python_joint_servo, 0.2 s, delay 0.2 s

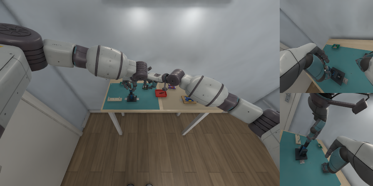R joints 72 47 -62 105 63 -35 0, 743 -66 910, 22 26 -94, 60 72 34, 11, tips 21 36 153, 23 80 155, 9 54 93. L joints 117 26 -114 105 62 -92 136, 707 72 916, 0 -2 -100, -61 -79 1, 33, tips 21 -31 153, 34 -85 154, 9 -85 155. Torso joints 483. Base. Head 0 49. Camera 192 0 1444, 66 0 -75, 0 -100 0
right.servo_j([1.258, 0.825, -1.090, 1.829, 1.103, -0.617, 0.004])
right.gripper.move(0.011)
right.move_thumb(0.021, 0.036, 0.153)
right.move_index(0.023, 0.080, 0.155)
right.move_middle(0.009, 0.054, 0.093)
left.servo_j([2.047, 0.448, -1.996, 1.830, 1.076, -1.612, 2.379])
left.gripper.move(0.033)
left.move_thumb(0.021, -0.031, 0.153)
left.move_index(0.034, -0.085, 0.154)
left.move_middle(0.009, -0.085, 0.155)
torso.move(0.483)
base.move(0.000, 0.000, 0.000)
head.move(-0.001, 0.850)

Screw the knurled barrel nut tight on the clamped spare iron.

right.servo_j([1.258, 0.825, -1.089, 1.831, 1.102, -0.617, 0.005])
right.move_middle(0.009, 0.054, 0.092)
left.servo_j([2.021, 0.310, -1.973, 1.550, 1.504, -1.824, 2.922])
left.move_index(0.033, -0.085, 0.154)
